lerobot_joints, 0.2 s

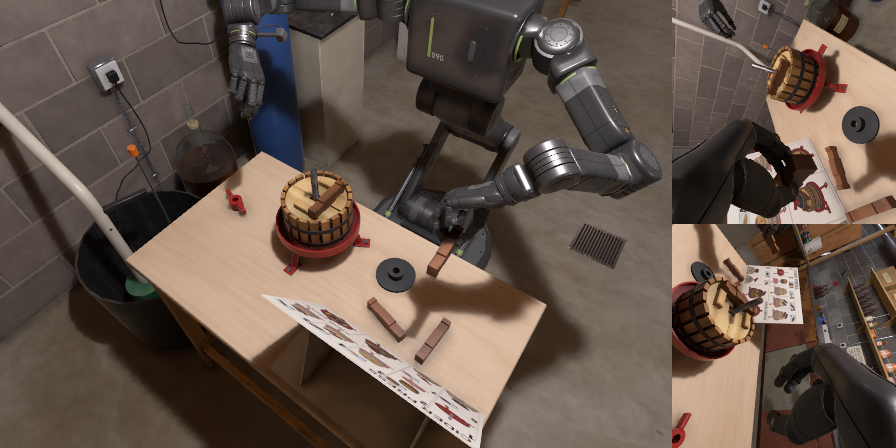R joints 85 68 -64 101 96 -55 -44, 547 -295 321, 49 -6 -87, 38 91 15, 28, tips 15 25 125, 23 68 125, 6 68 125, -10 40 66, -22 39 60. L joints 61 52 -35 95 89 -77 -65, 549 264 262, 47 3 -88, -6 100 0, 15, tips 15 -31 124, 24 -61 125, 6 -61 125, -10 -43 56, -22 -41 51. Torso joints 265. Base. Camera 1081 420 949, -48 -41 -78, -61 79 -3
{"right_j1.pos": 84.9, "right_j2.pos": 68.2, "right_j3.pos": -64.4, "right_j4.pos": 101.1, "right_j5.pos": 96.3, "right_j6.pos": -55.1, "right_j7.pos": -44.0, "right_grip.pos": 29, "right_thumb_x.pos": 15.1, "right_thumb_y.pos": 25.5, "right_thumb_z.pos": 124.5, "right_index_x.pos": 23.5, "right_index_y.pos": 67.9, "right_index_z.pos": 125.3, "right_middle_x.pos": 6.3, "right_middle_y.pos": 68.5, "right_middle_z.pos": 125.1, "right_ring_x.pos": -9.8, "right_ring_y.pos": 40.0, "right_ring_z.pos": 66.1, "right_little_x.pos": -21.5, "right_little_y.pos": 38.8, "right_little_z.pos": 59.9, "left_j1.pos": 61.1, "left_j2.pos": 51.8, "left_j3.pos": -34.7, "left_j4.pos": 94.6, "left_j5.pos": 89.0, "left_j6.pos": -77.0, "left_j7.pos": -65.1, "left_grip.pos": 15, "left_thumb_x.pos": 14.6, "left_thumb_y.pos": -31.4, "left_thumb_z.pos": 123.9, "left_index_x.pos": 24.3, "left_index_y.pos": -60.7, "left_index_z.pos": 125.1, "left_middle_x.pos": 6.1, "left_middle_y.pos": -61.3, "left_middle_z.pos": 125.0, "left_ring_x.pos": -10.4, "left_ring_y.pos": -43.1, "left_ring_z.pos": 55.8, "left_little_x.pos": -21.8, "left_little_y.pos": -41.4, "left_little_z.pos": 51.0, "t1.pos": 264.8, "forward.pos": 0.0, "left.pos": 0.0, "turn_left.pos": 0.0}

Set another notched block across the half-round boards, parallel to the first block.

{"right_j1.pos": 85.0, "right_j2.pos": 68.2, "right_j3.pos": -64.3, "right_j4.pos": 101.1, "right_j5.pos": 96.4, "right_j6.pos": -55.2, "right_j7.pos": -44.0, "right_grip.pos": 29, "right_thumb_x.pos": 15.0, "right_thumb_y.pos": 25.6, "right_thumb_z.pos": 124.5, "right_index_x.pos": 23.9, "right_index_y.pos": 67.5, "right_index_z.pos": 125.3, "right_middle_x.pos": 6.3, "right_middle_y.pos": 68.5, "right_middle_z.pos": 125.1, "right_ring_x.pos": -9.9, "right_ring_y.pos": 40.2, "right_ring_z.pos": 65.7, "right_little_x.pos": -21.3, "right_little_y.pos": 38.8, "right_little_z.pos": 59.9, "left_j1.pos": 68.3, "left_j2.pos": 46.9, "left_j3.pos": -37.9, "left_j4.pos": 96.5, "left_j5.pos": 87.0, "left_j6.pos": -79.8, "left_j7.pos": -57.3, "left_grip.pos": 0, "left_thumb_x.pos": 17.0, "left_thumb_y.pos": -52.5, "left_thumb_z.pos": 116.8, "left_index_x.pos": 22.0, "left_index_y.pos": -49.8, "left_index_z.pos": 121.8, "left_middle_x.pos": 5.4, "left_middle_y.pos": -51.6, "left_middle_z.pos": 120.9, "left_ring_x.pos": -10.2, "left_ring_y.pos": -42.6, "left_ring_z.pos": 55.9, "left_little_x.pos": -21.1, "left_little_y.pos": -40.7, "left_little_z.pos": 51.6, "t1.pos": 264.8, "forward.pos": 0.1, "left.pos": -0.2, "turn_left.pos": 0.0}
